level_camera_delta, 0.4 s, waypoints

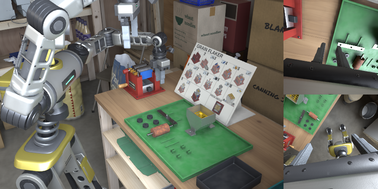R -50 310 968, 0 100 0, -18 0 -98, 110. L 60 654 1356, 0 100 1, 49 0 -87, 30. Base. Camera 817, -2 48 88, 100 5 0

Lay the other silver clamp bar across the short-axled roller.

R500501500 L522577374500500500500 B500500500
